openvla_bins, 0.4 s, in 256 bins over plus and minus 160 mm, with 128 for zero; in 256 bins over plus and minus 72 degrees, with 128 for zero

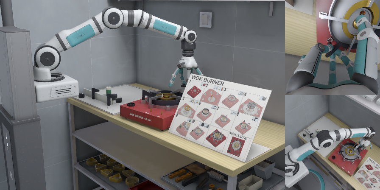R 235 -60 1833, -1 96 27, -3 -27 96, 5, tips 0 -9 146, 89 -29 145, 6 9 146, -6 9 146, -90 -29 145. Base. Camera 626, -1 -96 -28

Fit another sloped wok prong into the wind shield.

129 138 131 128 128 128 0 128 128 128 128 128 128 128 128 128 128 128 128 128 128 128 128 128 128
